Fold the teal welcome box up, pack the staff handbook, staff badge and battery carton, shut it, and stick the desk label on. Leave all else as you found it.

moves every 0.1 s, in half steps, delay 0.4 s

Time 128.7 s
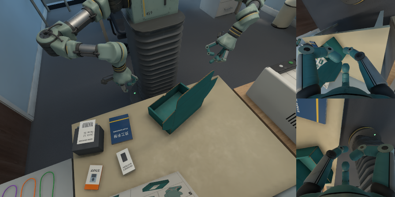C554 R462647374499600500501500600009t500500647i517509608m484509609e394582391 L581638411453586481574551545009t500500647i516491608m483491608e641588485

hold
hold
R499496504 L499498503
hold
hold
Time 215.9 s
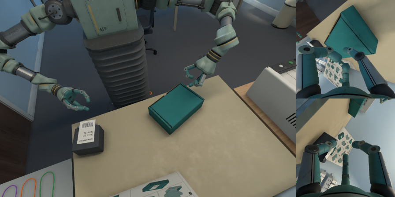C554 R411646350586520454518402492043t500465647i523513647m476514647e310591399 L545641371448582475576557531009t500500647i516491608m483491609e588584456

R494520481t500501500i499500500m501500500
R497518478i504503501m496503501
R499514477t500497502
R500512475i504502501m496502501
R502510476
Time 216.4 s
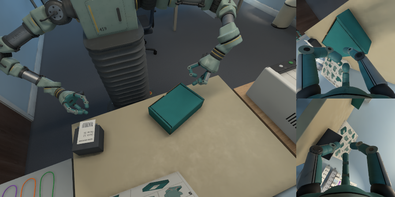C554 R409650347582514444512401492029t500475646i518511646m482511646e312596399 L550641374449582474574557535009t500500647i516491608m483491609e588583459

hold
R501502491
R499500498
hold
hold
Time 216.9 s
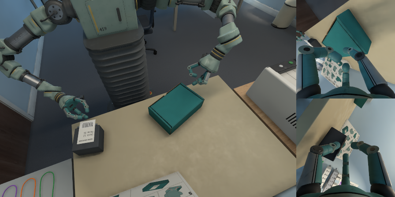C554 R409654342582514444512401492032t500475647i521512646m480512646e313599397 L550641374449582474574557535009t500500647i516491608m483491609e588583459

hold
hold
hold
R497498503
L498496501
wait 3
R502498489
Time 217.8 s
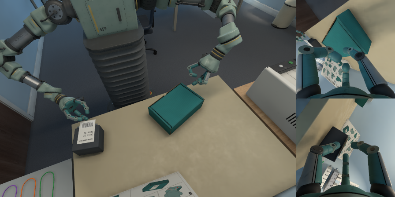C554 R409655340582514444512401492032t500475647i521512646m479512646e314600396 L550641374449582474574557535009t500500647i516491608m483491609e588583459

R504498475t500505500i497498501m503498501
R509496463
R508498461t500506500i496497500m504498500
R505496473t500505500i494497500m505497500
R501498485t500505500i495497500m505497500
Rt500505500i495497500m505497500
R500498500t500505500i494497500m505497500
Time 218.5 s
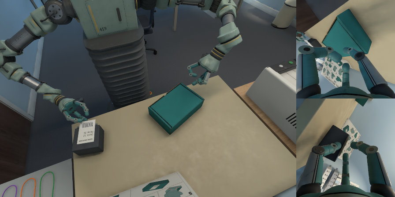C554 R410655337582514444512401492027t500479647i519511647m481511647e314600395 L550641374449582474574557535009t500500647i516491608m483491609e588583459

Rt500505500i494497500m505497500
Rt500506499i494497499m505497499
Rt500506500i494497499m506497499
Rt500505500i499499500m505497500
Rt500502498i496497497m503497498
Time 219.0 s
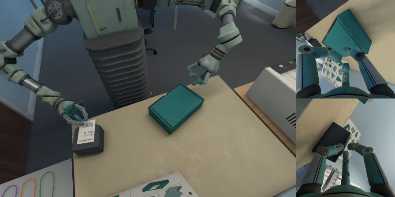C554 R410655334582514444512401492013t500486647i513507647m487508647e316601394 L550641374449582474574557535009t500500647i516491608m483491609e588583459

Rt500507495i490492493m508494494
Rt500512492i485489489m513491489
Rt500514492i484489489m515491489
Rm514491490
Rm514491490
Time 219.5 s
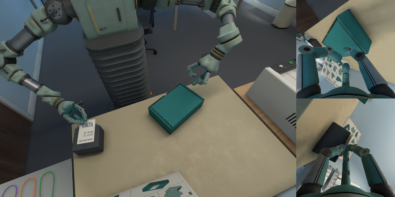C554 R410655334582514444512401492002t500491648i508506648m493505648e316601394 L550641374449582474574557535009t500500647i516491608m483491609e588583459

Rt500512493
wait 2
R498488505
R498478507
R497470510
R499460511
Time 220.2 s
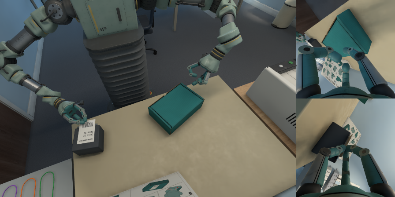C554 R411655333582514444512401492000t500492646i505504646m494504646e316601394 L550641374449582474574557535009t500500647i516491608m483491609e588583459

R506432506
R522404503
R551392502499498498500
R580404506503494497500
R608434512509486495500
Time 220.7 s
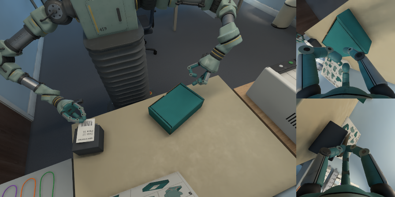C554 R410652334581515444512401492000t500492646i505504646m494504646e314599395 L550641374449582474574557535009t500500647i516491608m483491609e588583459

R626462516513480494500
R635482519514476493500
R639490518516476492500
R639494518516476492500
R639494518516476492500
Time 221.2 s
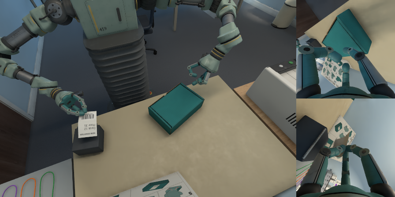C554 R418636335582514445511401491000t500492646i505504646m494504646e314596393 L550641374449582474574557535009t500500647i516491608m483491609e588583459

R640496520516476492500
R639496522516476492500
R637498525516476492500
R636498527516476492500
R636500532517476494500
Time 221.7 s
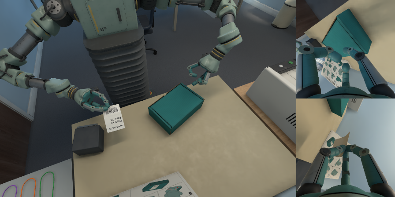C554 R448633338591515461508402482000t500492646i505504646m494504646e328604377 L550641374449582474574557535009t500500647i516491608m483491609e588583459

R634500534517476494500
R635502536516476492500
R635504536516478492500
R633502537514480493500
R629502536511484496500e626532485
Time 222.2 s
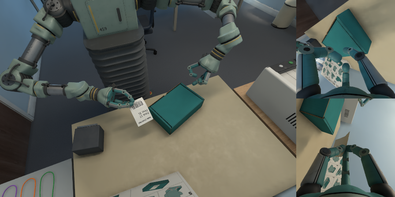C554 R475633343597513478506404472000t500492646i505504646m494504646e350609361 L550641374449582474574557535009t500500647i516491608m483491609e588583459

R615500535508490497500e615524490
R594500529e597516494
R560500522e566506494
Re535500497
hold
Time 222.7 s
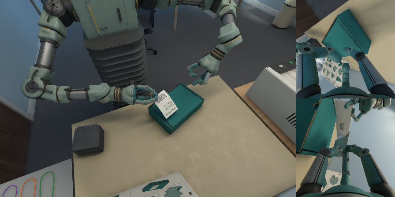C554 R502634351599510494507407463000t500492646i505504646m494504646e374615355 L550641374449582474574557535009t500500647i516491608m483491609e588583459

hold
hold
hold
R497510503499500504500 L490500484500502500500
R493524504499500511500 L484500465500506500500
